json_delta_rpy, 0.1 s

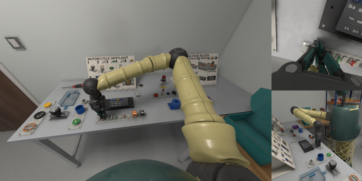R 549 50 32, 0 0 -100, -21 -98 0, 4. Base. Head -20 39. Camera 131 -30 534, 73 -27 -63, -34 -94 0

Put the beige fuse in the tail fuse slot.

{"arm": {"position": {"x": 0.3, "y": 0.3, "z": 4.4}, "grip": 0.00}}
